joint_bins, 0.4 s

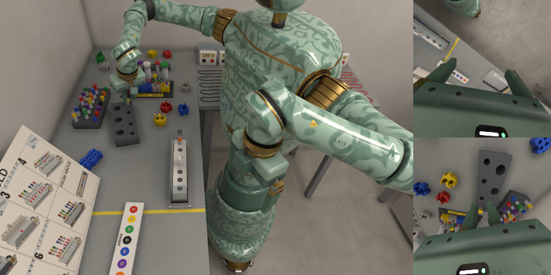R joints 101 50 -101 112 -134 116 -73, 436 -272 165, 2 -24 -97, 99 12 0, 22. L joints 137 70 -108 119 158 -127 95, 356 329 327, 1 0 -100, 0 100 0, 110. Torso joints 400. Base. Camera 619 559 805, -38 -59 -72, -87 50 5

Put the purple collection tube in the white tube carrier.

136 153 116 93 133 96 39 51 128 128 128 128 128 128 128 255 128 128 128 128
